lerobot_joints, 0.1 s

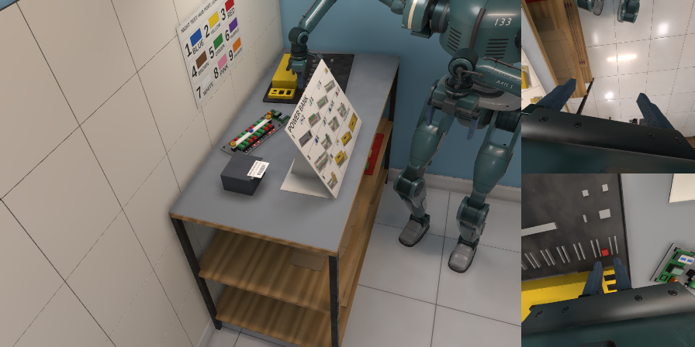R joints 38 108 -71 96 102 -57 50, 252 -607 74, 0 -1 -100, 89 46 0, 21. L joints 86 26 -75 106 91 -104 79, 411 67 223, 0 0 -100, 0 100 0, 110. Torso joints 417. Base. Camera 1459 401 1044, -49 -55 -68, -66 74 -13
{"right_j1.pos": 37.7, "right_j2.pos": 108.3, "right_j3.pos": -71.0, "right_j4.pos": 96.5, "right_j5.pos": 102.3, "right_j6.pos": -57.3, "right_j7.pos": 49.8, "right_grip.pos": 19, "left_j1.pos": 86.4, "left_j2.pos": 26.4, "left_j3.pos": -74.9, "left_j4.pos": 105.8, "left_j5.pos": 90.6, "left_j6.pos": -103.8, "left_j7.pos": 79.1, "left_grip.pos": 100, "t1.pos": 417.1, "forward.pos": 0.0, "left.pos": 0.0, "turn_left.pos": 0.0}

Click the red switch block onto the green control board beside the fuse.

{"right_j1.pos": 36.7, "right_j2.pos": 107.0, "right_j3.pos": -73.6, "right_j4.pos": 95.9, "right_j5.pos": 101.9, "right_j6.pos": -53.7, "right_j7.pos": 48.9, "right_grip.pos": 19, "left_j1.pos": 86.3, "left_j2.pos": 26.4, "left_j3.pos": -75.0, "left_j4.pos": 105.9, "left_j5.pos": 90.5, "left_j6.pos": -103.7, "left_j7.pos": 79.1, "left_grip.pos": 100, "t1.pos": 417.6, "forward.pos": 0.0, "left.pos": 0.0, "turn_left.pos": 0.0}
